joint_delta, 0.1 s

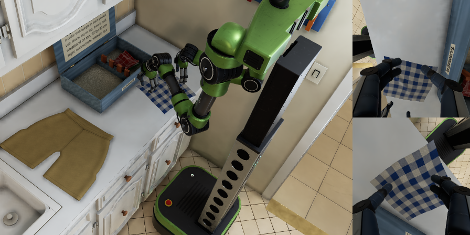R joints -15 -10 108 149 76 54, 437 -184 92, -4 0 -100, -79 61 3, 79, tips 0 -49 146, 12 48 147, -12 47 147. L joints -26 1 106 -14 -70 -159, 488 51 141, -3 1 -100, 100 -9 -3, 40, tips 0 29 146, 12 -28 147, -12 -28 147. Torso joints 817. Base. Camera -259 1169 1539, 28 -58 -77, -79 -59 15

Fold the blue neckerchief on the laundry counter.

R542488497553420376480t500511500i500489500m500488500 L451517434488544534501t500500500i500500500m500500500
